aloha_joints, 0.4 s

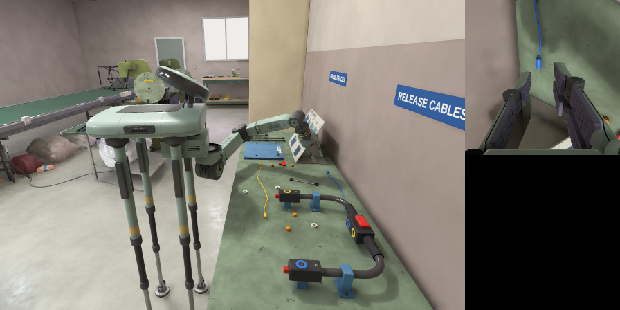R joints -65 101 67 104 98 89 52, 799 114 125, 52 9 -85, -85 6 -52, 30. Torso joints 545. Base. Camera 314 -1156 633, 2 93 -36, 100 -3 -2
[-1.126, 1.762, 1.169, 1.808, 1.717, 1.555, 0.908, 0.25, 0.545, 0.000, 0.000, 0.000]

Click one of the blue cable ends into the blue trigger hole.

[-0.952, 1.724, 1.240, 1.367, 1.608, 1.614, 1.218, 0.25, 0.545, 0.000, 0.000, 0.000]
